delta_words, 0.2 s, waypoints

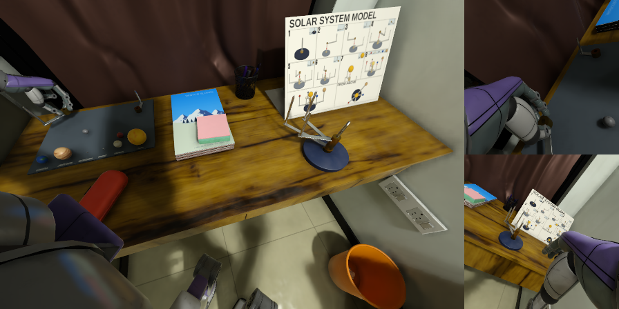R 431 217 2, -2 97 26, -9 -26 96, 96, tips 15 -12 123, 21 106 124, 4 106 125, -13 107 122. L -578 359 443, 0 100 0, -29 0 -96, 12, tips 15 -31 124, 25 -58 125, 5 -58 125, -10 -43 56. Base. Head 30 55. Camera 417, 0 82 57, 100 0 0

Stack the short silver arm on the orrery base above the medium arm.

R up 1 away 1 L right 20 up 50 tipaway 0 close 12t503473490i497513495m500511494r500501502 B500500500 E498500
